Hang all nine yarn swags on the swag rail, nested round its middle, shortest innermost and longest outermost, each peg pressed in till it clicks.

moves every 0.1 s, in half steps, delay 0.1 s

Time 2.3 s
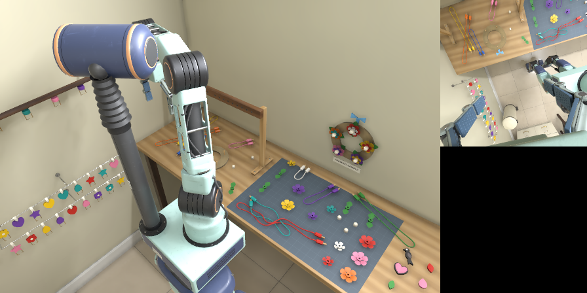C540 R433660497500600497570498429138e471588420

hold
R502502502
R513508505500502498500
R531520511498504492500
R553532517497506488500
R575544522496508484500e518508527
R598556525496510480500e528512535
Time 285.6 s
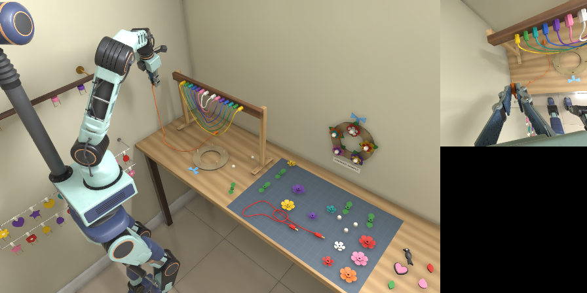C540 R407676582492592538576530442014e413596469

R474408477498496509500
R476408477498494509500
R479410478496494509500
R480408478496494511500
R483414479496494511500
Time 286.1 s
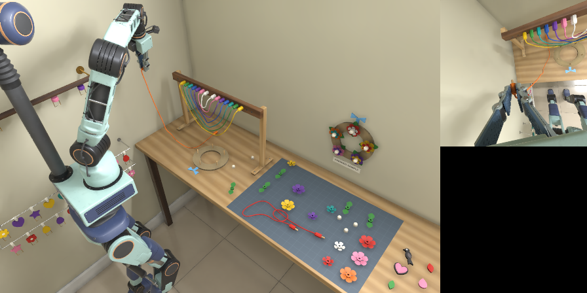C540 R401652576484592536576535444014e411595464

R489424480497492513500e515508503
R492434483497492513500e520510506
R496444484497492513500
R496446484497492513500
R499448486497492513500
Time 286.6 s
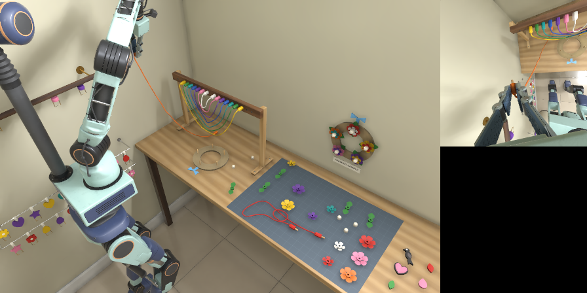C540 R399634571471590532575542449014e414597465

R503448485497492515500
R505448485495490515500
R503450485495490515500
R501450485495490515500
R501454487497492515500
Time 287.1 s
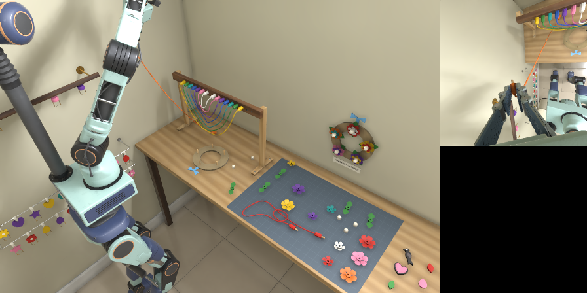C540 R400620567457586525573550453014e418600472

R504464489496494511500
R503480493497496507500
R500492498
hold
hold
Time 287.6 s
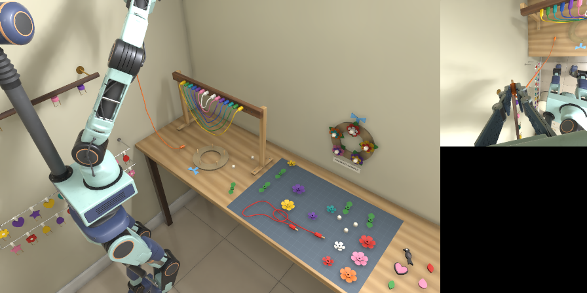C540 R400615566451584522571554455014e419601476

hold
hold
hold
hold
hold
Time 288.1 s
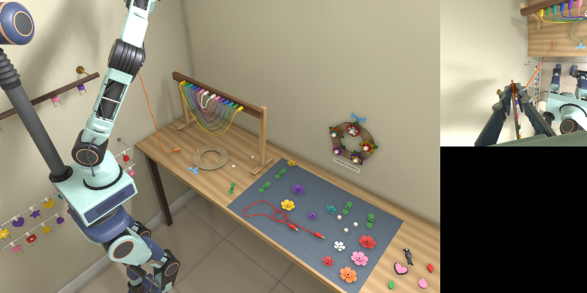C540 R400615566451584522571554454014e419601476

hold
hold
hold
hold
hold
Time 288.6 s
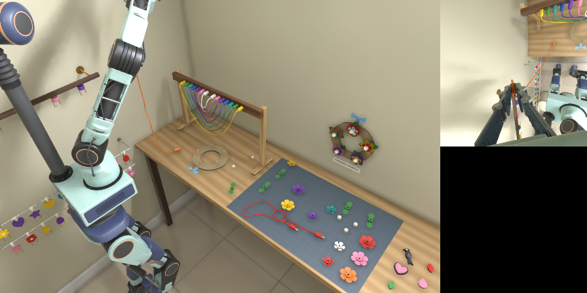C540 R400615566451584523571553454014e419601476

hold
hold
hold
hold
hold
